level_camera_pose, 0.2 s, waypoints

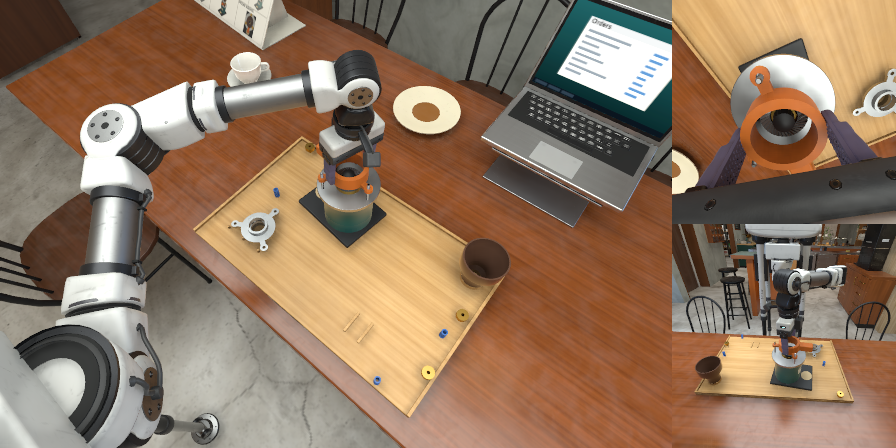R 13 613 490, -4 100 5, -84 -1 -55, 78. Base. Camera 1537, -2 86 51, 100 2 0
R503653372496600505416499445078 B500500500

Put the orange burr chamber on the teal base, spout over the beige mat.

R504654372495600505416499445068
